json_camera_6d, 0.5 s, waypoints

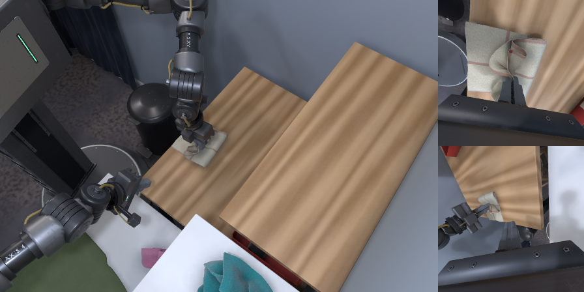R -206 104 1007, 43 -13 89, -43 84 33, 0. L -60 -4 1152, 14 54 83, 80 43 -41, 3. Base. Camera 1842, -3 -47 -88
{"right": {"position": [-0.206, 0.104, 1.007], "rotation": [0.795, 0.526, -0.304, -0.430, 0.841, 0.329], "gripper": 0.000}, "left": {"position": [-0.060, -0.004, 1.152], "rotation": [0.579, -0.725, 0.374, 0.804, 0.432, -0.409], "gripper": 0.003}, "base": [0.000, 0.000, 0.000]}

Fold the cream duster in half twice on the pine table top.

{"right": {"position": [-0.206, 0.105, 1.007], "rotation": [0.795, 0.526, -0.303, -0.430, 0.841, 0.329], "gripper": 0.000}, "left": {"position": [-0.062, 0.004, 1.148], "rotation": [0.579, -0.728, 0.366, 0.801, 0.423, -0.424], "gripper": 0.003}, "base": [0.000, 0.000, 0.000]}
